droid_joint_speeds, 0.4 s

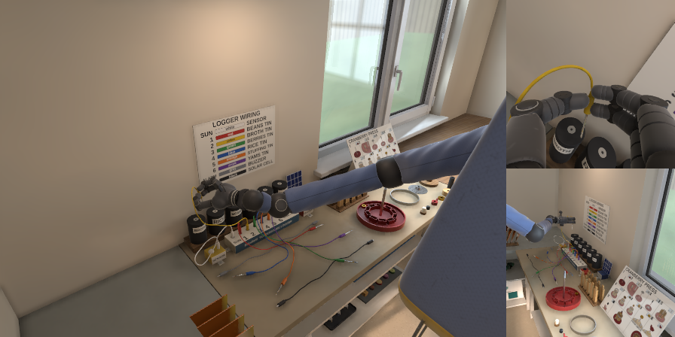R joints 54 10 -87 82 27 -41 123, 951 290 273, 88 43 -19, 47 -82 32, 1, tips 0 -14 159, 15 10 160, -15 10 161. Torso joints 908. Base. Camera -91 650 937, 76 -45 -46, -52 -85 -3

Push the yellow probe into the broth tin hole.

[-0.07, -0.18, 0.12, -0.38, 0.12, 0.37, 0.33, 1.00, 0.000, 0.000, 0.000, 0.000, 0.000, 0.000, 0.000, 0.000, 0.000, -0.001, 0.000, 0.000, -0.002]
